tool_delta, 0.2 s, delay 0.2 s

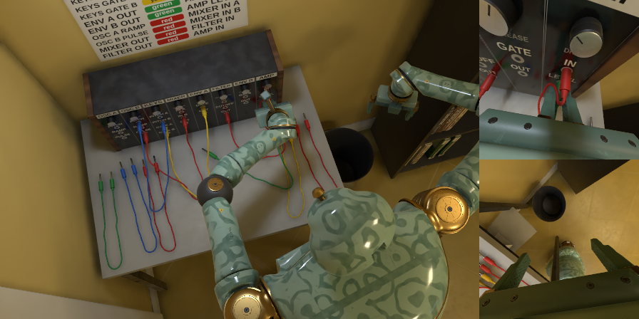R 403 1303 654, 1 100 0, 97 -1 -24, 110. L 21 1292 692, -17 64 75, 97 -2 24, 12. Base. Camera 2227, -5 93 36, 100 6 0

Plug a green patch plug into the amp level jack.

R499500500 L506501507500500500488 B500500500
